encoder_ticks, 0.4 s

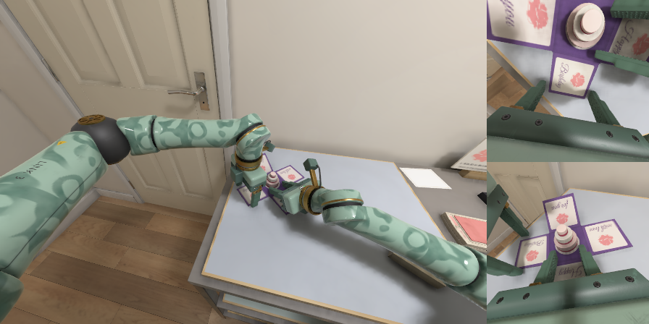R joints 65 37 -70 118 44 -62 -123, 556 -24 34, 61 55 -57, 67 -74 0, 41. L joints 101 23 -92 96 -128 107 -9, 516 75 35, -2 3 -100, -74 -67 -1, 82. Torso joints 207. Base. Camera 208 18 446, 72 16 -67, 21 -98 0
2786,2464,1252,3391,2548,1342,647,41,3193,2308,998,3137,596,3266,1945,82,207,0,0,2048

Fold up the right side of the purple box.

2788,2462,1250,3388,2551,1341,645,41,3175,2311,996,3135,590,3249,1953,82,207,0,0,2048
